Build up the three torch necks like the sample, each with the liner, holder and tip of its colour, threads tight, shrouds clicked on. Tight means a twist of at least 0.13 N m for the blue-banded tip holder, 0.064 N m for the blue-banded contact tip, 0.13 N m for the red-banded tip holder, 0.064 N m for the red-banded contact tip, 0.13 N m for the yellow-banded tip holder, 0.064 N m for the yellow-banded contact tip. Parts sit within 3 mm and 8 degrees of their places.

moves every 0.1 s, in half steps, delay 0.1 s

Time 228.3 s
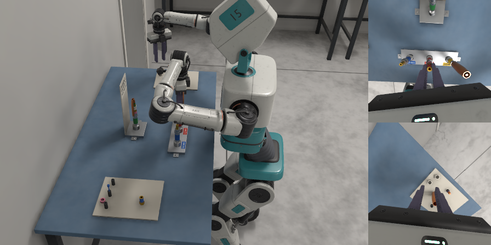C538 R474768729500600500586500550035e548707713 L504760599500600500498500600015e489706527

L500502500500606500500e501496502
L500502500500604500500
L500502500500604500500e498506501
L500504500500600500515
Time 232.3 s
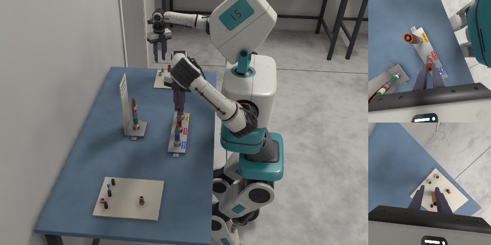C538 R474768729500600500586500550035e547707713 L504760599500600500591500458015e510668528

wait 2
L500500500500532500500
L500500500500566500500
L500500500500588500500
L500500500500600500500
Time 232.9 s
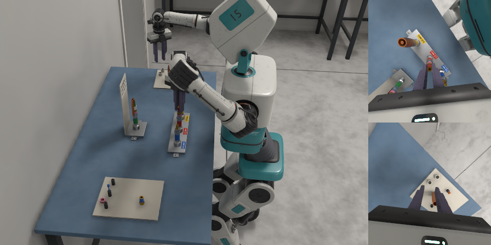C538 R474768729500600500586500550035e548707713 L504760599500600500577500437015e507670527

L500500500500606500500
L500500500500608500500
L500500500500608500500e480528496
L500500500500608500500
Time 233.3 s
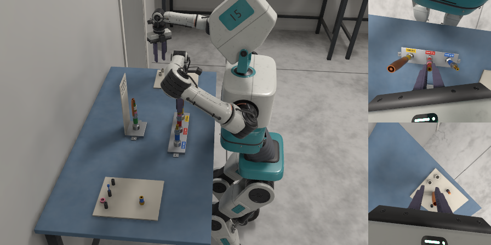C538 R474768729500600500586500550035e548707713 L504760599500600500508500400015e501678526

L500500500500608500500
L500500500500608500500
L499500498500608500500
L499500498500608500500
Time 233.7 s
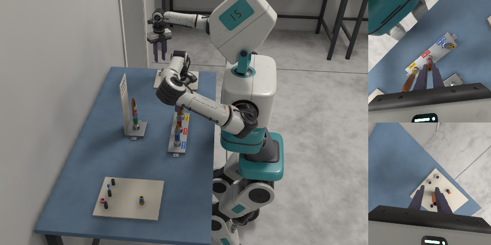C538 R474768729500600500586500550035e548707713 L504760599500600500432500427015e497685525

L499500498500608500500e487524501
L499500498500608500500
L499500498500608500500
L499500498500608500500
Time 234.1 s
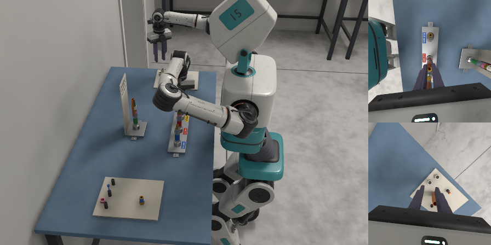C538 R474768729500600500586500550035e548707713 L504760599500600500400500501015e493692525

L499500498500608500500
L499500498500608500500e493522503
L499500498500608500500
L499500498500608500500
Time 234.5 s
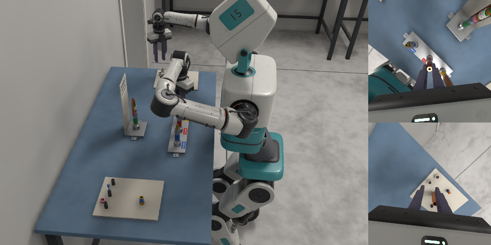C538 R474768729500600500586500550035e548707713 L504760599500600500433500574015e491698525

L499500498500608500500
L497500499500608500500
L497500499500608500500e495518504
L497500499500608500500
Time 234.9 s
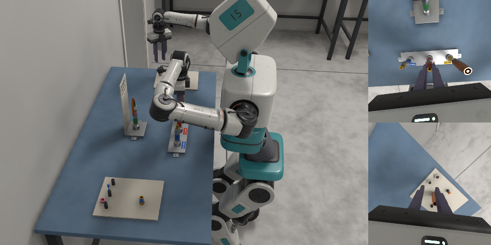C538 R474768729500600500586500550035e548707713 L504760599500600500510500599015e489704526

L498500501500608500500
L498500501500606500514
L498500501500590500510
L498500501500566500500
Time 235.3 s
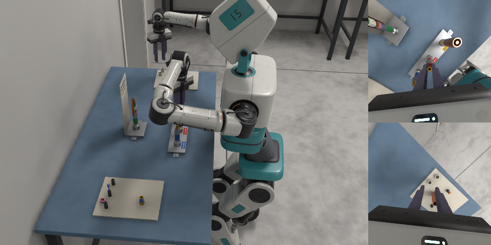C538 R474768729500600500586500550035e548707713 L504760599500600500580500560015e488708527

L498500501500522500500e500496496
L500500500500478500500
L503500501500436500500
L500500500500408500500
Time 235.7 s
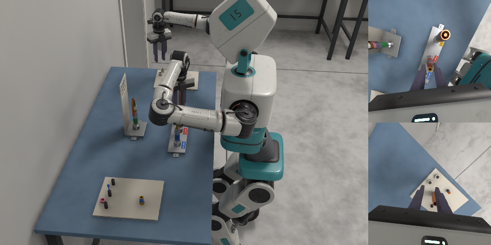C538 R474768729500600500586500550035e547707713 L504760599500600500590500543025e488708527

L500498500500396500500
L500500500500394500500
L500500500500394500500
L500500500502394499500e507474492
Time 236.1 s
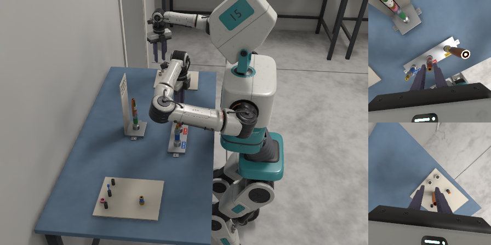C538 R474768729500600500586500550035e547707713 L504760599500600500536500593025e489705527

L500500500500394500500
L500500500500396500500
L501500502500396500500
L500500500500394500500
